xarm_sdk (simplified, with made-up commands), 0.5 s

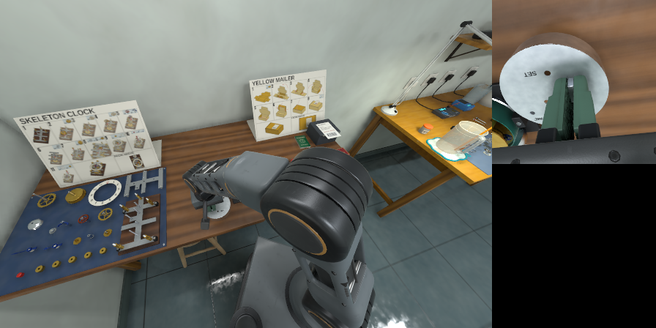R 218 386 68, 0 0 -100, -56 83 0, 5. Base. Head 17 52. Camera 11 189 643, 59 18 -79, 29 -96 0
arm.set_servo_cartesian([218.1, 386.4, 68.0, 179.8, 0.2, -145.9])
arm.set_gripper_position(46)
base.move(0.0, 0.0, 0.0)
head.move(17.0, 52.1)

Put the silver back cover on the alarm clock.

arm.set_servo_cartesian([303.0, 336.5, 133.1, 179.7, 0.2, -145.9])
arm.set_gripper_position(3)
